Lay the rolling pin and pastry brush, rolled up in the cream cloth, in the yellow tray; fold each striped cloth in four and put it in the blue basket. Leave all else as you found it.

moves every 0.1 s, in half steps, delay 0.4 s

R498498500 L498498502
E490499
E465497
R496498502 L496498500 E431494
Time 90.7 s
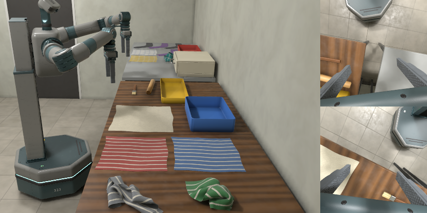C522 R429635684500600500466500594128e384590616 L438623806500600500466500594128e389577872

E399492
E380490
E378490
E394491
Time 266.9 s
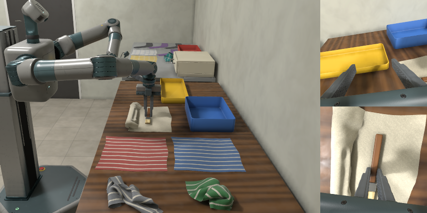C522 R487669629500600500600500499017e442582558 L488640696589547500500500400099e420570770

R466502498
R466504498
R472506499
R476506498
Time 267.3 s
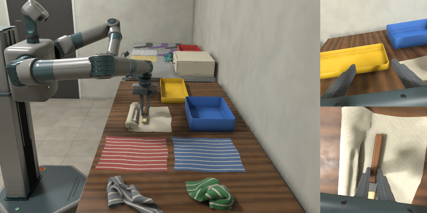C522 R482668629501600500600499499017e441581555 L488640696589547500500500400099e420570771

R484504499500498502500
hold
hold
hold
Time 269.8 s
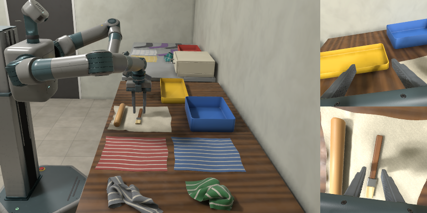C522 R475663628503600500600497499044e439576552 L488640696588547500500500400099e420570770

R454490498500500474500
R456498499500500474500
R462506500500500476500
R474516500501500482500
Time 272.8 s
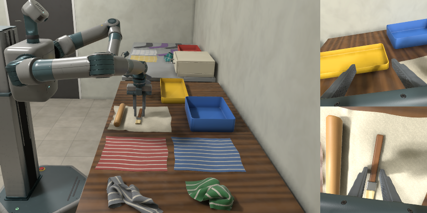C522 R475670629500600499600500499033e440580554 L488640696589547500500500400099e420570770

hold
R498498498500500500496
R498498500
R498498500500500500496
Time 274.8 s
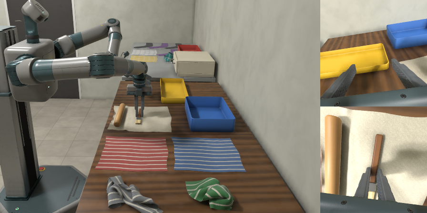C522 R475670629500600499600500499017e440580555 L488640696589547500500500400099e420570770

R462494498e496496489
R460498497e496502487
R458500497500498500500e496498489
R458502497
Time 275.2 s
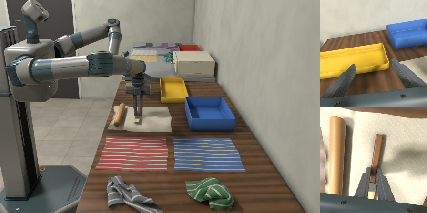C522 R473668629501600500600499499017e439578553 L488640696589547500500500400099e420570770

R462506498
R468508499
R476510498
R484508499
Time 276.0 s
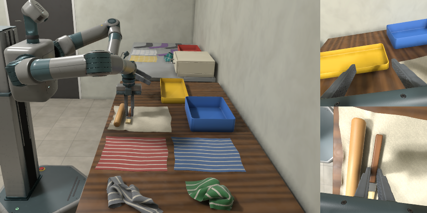C522 R461669628501600500600499500017e438577550 L488640696589547500500500400099e420570771

R498498500500500500510
R498498500500500500504
R498500500
hold
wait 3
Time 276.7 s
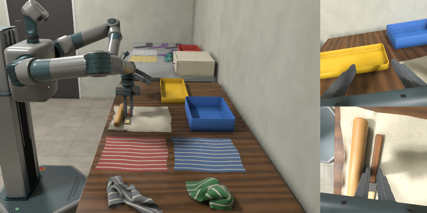C522 R461670628500600500600500500017e438578550 L488640696589547500500500400099e420570770

hold
R498494498
R500490498
R500478498
R500466500
R498452500
R494444499
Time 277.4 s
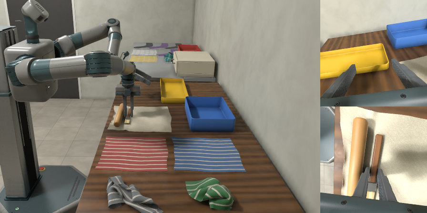C522 R461670628500600500600500500021e438577550 L488640696588547500500500400099e420570770

R492448499
hold
hold
hold
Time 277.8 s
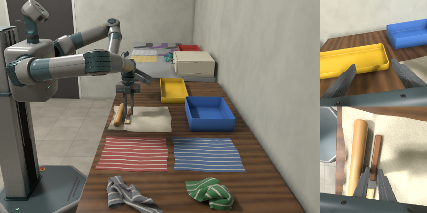C522 R461664628501600500600499500021e437574549 L488640696589547500500500400099e420570770

hold
R492494499500500500525
R484492499
R474490498
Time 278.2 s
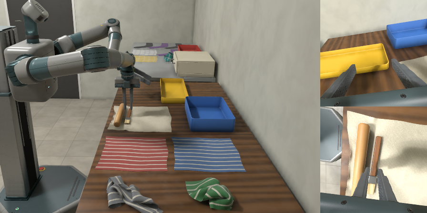C522 R460659628501600500600499500021e436572549 L488640696589547500500500400099e420570770

R466492496e495490495
R462496498e495490495
R460500497500498502500
R462504498
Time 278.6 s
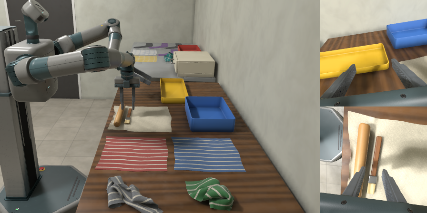C522 R459659628500600500600500500046e436571548 L488640696588547500500500400099e420570770

R464508498
R474514498
R484516499
R492512499
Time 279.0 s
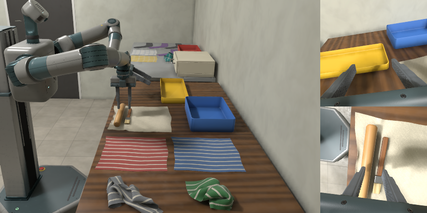C522 R453658628500600500600500501046e435570547 L488640696589547500500500400099e420570771

R496506499
hold
hold
hold
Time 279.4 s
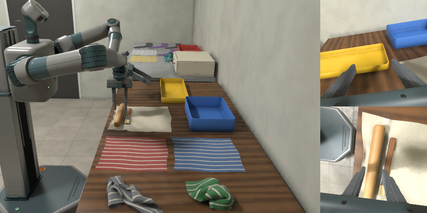C522 R450661628500600500600500501046e435571547 L488640696589547500500500400099e420570771

R498504500
R498508500
R498516498
R498520498500502498500
R496524497
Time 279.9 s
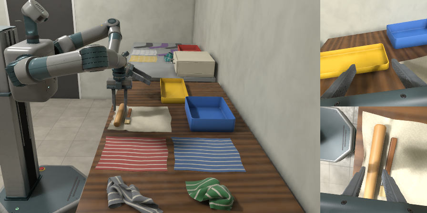C522 R449661628500600500600500501046e435571547 L488640696589547500500500400099e420570771

R496524497
R496520497
R498516498
hold
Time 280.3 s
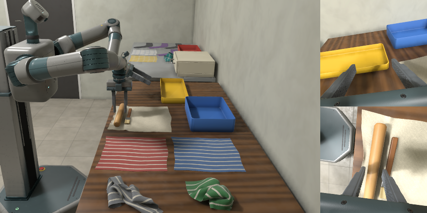C522 R449665627500600500600500500046e436573547 L488640696588547500500500400099e420570771

hold
hold
hold
R498500500500500500493
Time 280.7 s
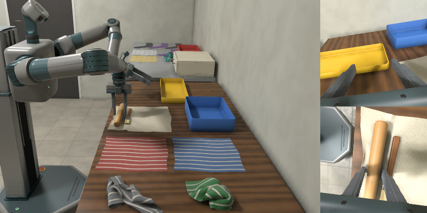C522 R449668627500600500600500500046e436575547 L488640696588547500500500400099e420570771

hold
R498498500500500500493
hold
R498498500500500500493
hold
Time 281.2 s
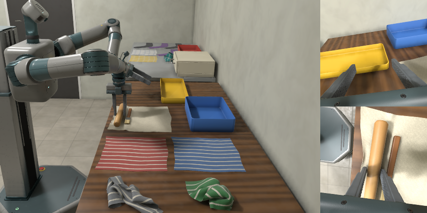C522 R449668627500600500600500500039e436575547 L488640696589547500500500400099e420570771

hold
R498498500500500500504
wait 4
R498488498
R500478498
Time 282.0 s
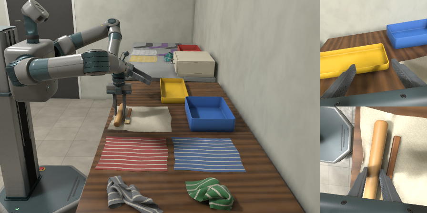C522 R449668627500600500600500500033e436575547 L488640696589547500500500400099e420570771

R508468499e494480497
R516464501
R530470501
R540482501
R549492500
R551496500
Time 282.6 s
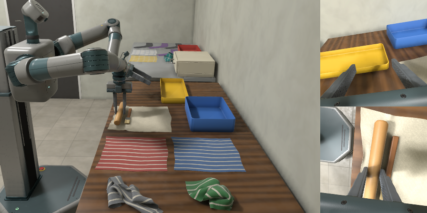C522 R450664627500600500600500500033e436573547 L488640696589547500500500400099e420570771

R551496500
R550498502
R549504500
R545510499
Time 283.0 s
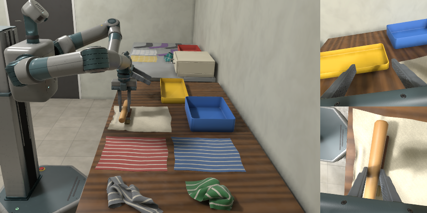C522 R458662627500600500600500500033e436573548 L488640696588547500500500400099e420570771

R535516500
R522518500
R512512500
hold
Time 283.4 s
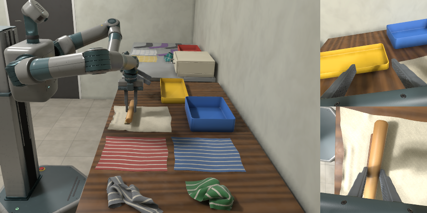C522 R466663627500600500600500500033e437575550 L488640696588547500500500400099e420570770

hold
R498498500
hold
hold
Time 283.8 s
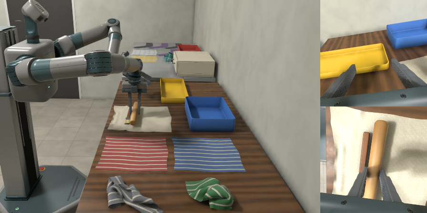C522 R469666627500600500600500500033e438577551 L488640696588547500500500400099e420570770

R498500500
R498502500
R498504500e501498504
R498506500
R498504500
R498504500
R498504498
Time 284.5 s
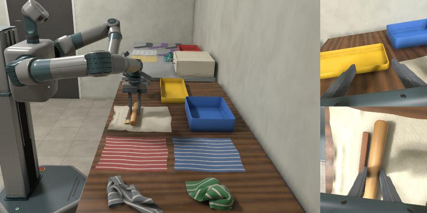C522 R469666627500600500600500500033e438577551 L488640696589547500500500400099e420570771

hold
hold
hold
R498498500
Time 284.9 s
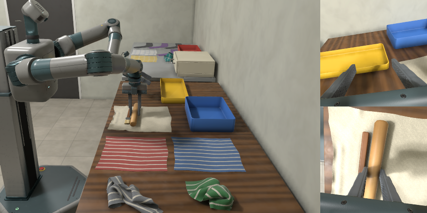C522 R469668627500600500600500500033e439577551 L488640696589547500500500400099e420570771

hold
hold
R498498500500500500510
R498500500500500500505
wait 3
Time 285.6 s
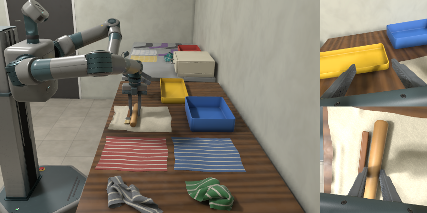C522 R469668627500600500600500500033e439577551 L488640696589547500500500400099e420570770

hold
R498498498
R498494498
R498484498
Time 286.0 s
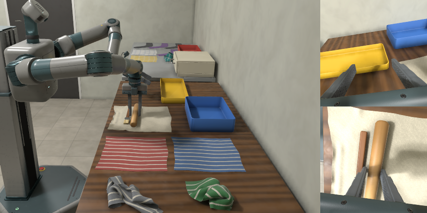C522 R469668627500600500600500500038e439578551 L488640696589547500500500400099e420570770

R498472500
R498458500
R498446500
R498450500
R498466500
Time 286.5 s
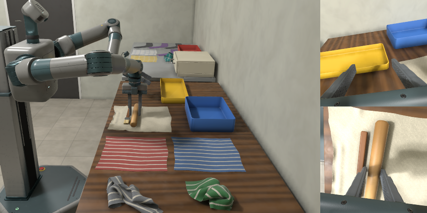C522 R470666627500600500600500500038e438577551 L488640696588547500500500400099e420570770

hold
hold
hold
R491494490500508498500 L485502491501500508492
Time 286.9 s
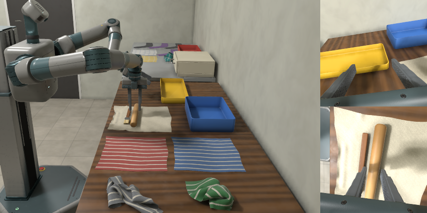C522 R469659627500600500600500500038e437573551 L488640696589547500500500400099e420570770

R485490481500516498500 L470506483501500516500
R475484465500528500500 L452510472500500526492
R469482456500538500500 L437516465500500535492e505462470
R466480450500544500500 L430520460499500540492e506456466
R464480449500546500500 L428520459501500543492e506454465
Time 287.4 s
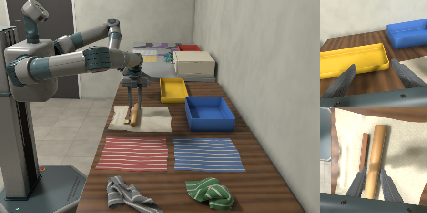C522 R469658627500600500600500498038e436572549 L488640695588548500501500400091e420569770

R464478449500544500500 L428520459501500543492e508462465
R464480451500544500500 L428520459501500543492e508466465
R465482454500544500500 L430520460499500542492e508472465
R465484456500546500500 L432520460499500540492e510476465
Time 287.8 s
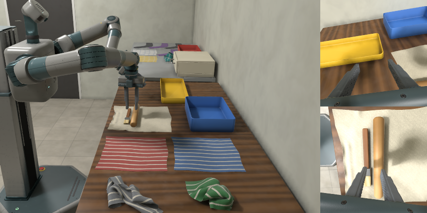C522 R464656620501600500597499477038e432569542 L478643690577564500501500400075e421562765

R466490460500546502500 L438518461498500536492e512484467
R468494464500546502500 L444518462498500534492
R469502470500546502500 L452516461499500530492
R470506473500546500500e481492479 L456516462499500528492
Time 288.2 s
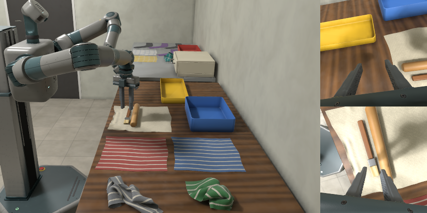C522 R459653612501600500589499453038e427566534 L466646683560580501501501400059e422556759

R469508477500544500500 L458516462500500526493
R469508477500544500500 L458516462500500526500
R469510479500544500500 L459516465500500526500
R471510479500546500500 L462514463500500524500
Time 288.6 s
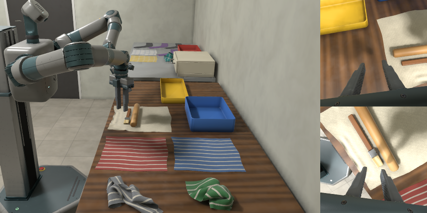C522 R454652606500600500573500432038e423565529 L457650677543590501501500400043e424555754

R471510479500546500500 L462514463498500524500
R471510479500546500500 L462514463498500524500e520510467
R471512479500544500500 L459516465500500524500
R471514479498544500500 L461516465500500524500
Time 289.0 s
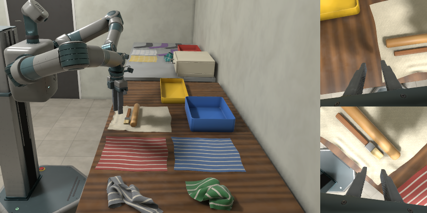C522 R449654602500600500553500415038e420564525 L451652671529596501501501400040e428556748

R471520479500544500500 L459524465500500524500
R471526479500544500500e490508486 L461530465498500524500
R472538483500538502500 L463542469498500522500
R478542486500530500500 L469546477499500516500
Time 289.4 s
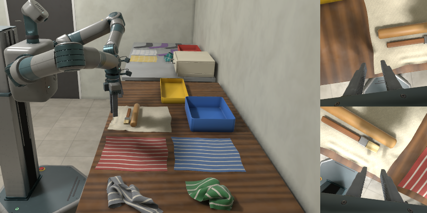C522 R444656599501600500530500404038e417565521 L445655665516599501501501400040e431557742

R485534493500518500500 L480538488
L489520496499500504500
hold
hold
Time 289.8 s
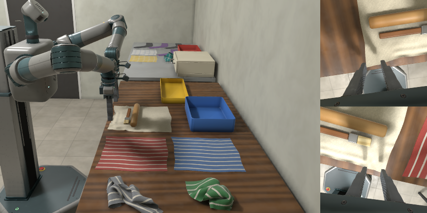C522 R440661595500600500506500400038e416566519 L439661659502600501501501400040e435563737

hold
hold
hold
hold
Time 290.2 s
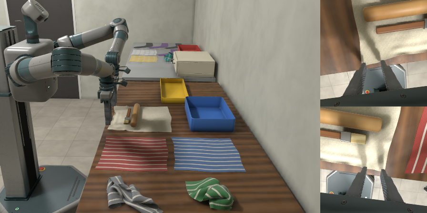C522 R439664595500600500500500400038e416568518 L437664658500600501501501400040e436565737

R499498504 L499500504
hold
hold
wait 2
R498512502 L500510502
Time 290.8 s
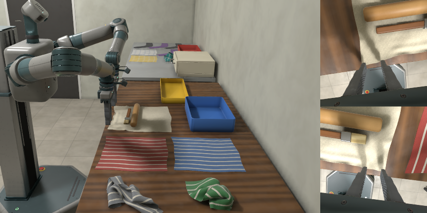C522 R439664595500600500501500400038e416568519 L437664658500600500501500400040e436565737

R498524502 L500522502
R498532502 L500530502
R498530502 L500530500
hold
R498508500 L498508502
